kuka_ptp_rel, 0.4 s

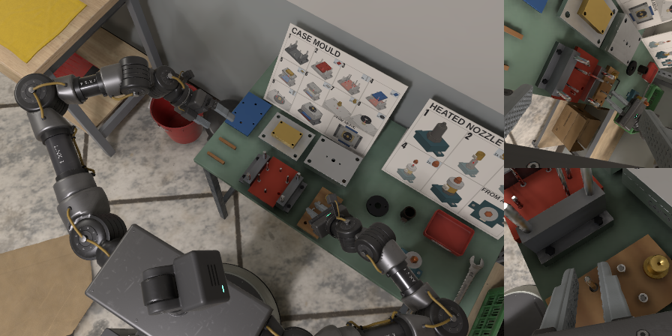R joints 66 51 -79 124 -48 -18 -95, 480 -139 64, 30 61 -74, 90 -44 0, 22. L joints 111 59 -106 113 -43 24 -8, 524 228 241, 18 -68 -71, 19 -68 71, 110. Torso joints 706. Base. Camera 82 -179 1347, 30 20 -93, 51 -86 -2

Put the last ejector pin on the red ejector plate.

R: PTP_REL {A1 1.20, A2 -0.89, A3 -0.22, A4 0.04, A5 -2.14, A6 -0.29, A7 2.18}
L: PTP_REL {A1 -0.04, A2 0.03, A3 -0.03, A4 -0.09, A5 0.02, A6 0.07, A7 -0.10}
